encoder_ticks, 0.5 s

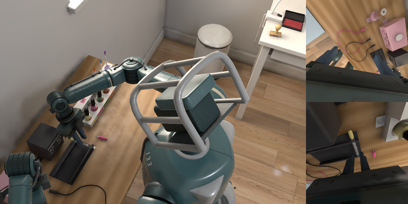R joints 74 24 -82 79 92 -99 57, 453 -105 51, -34 1 -94, -4 -100 1, 18. L joints 111 56 -93 116 -73 98 -74, 389 227 244, -1 -1 -100, 71 -70 0, 110. Torso joints 365. Base. Camera -20 518 1234, 19 -60 -78, -94 -35 5
2890,2321,1111,2942,3093,919,2702,18,3308,2690,990,3366,1219,3160,1205,110,365,0,0,2048

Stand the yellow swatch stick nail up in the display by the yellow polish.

2880,2319,1108,2931,3087,925,2686,18,3308,2690,990,3366,1219,3160,1204,110,365,0,0,2048
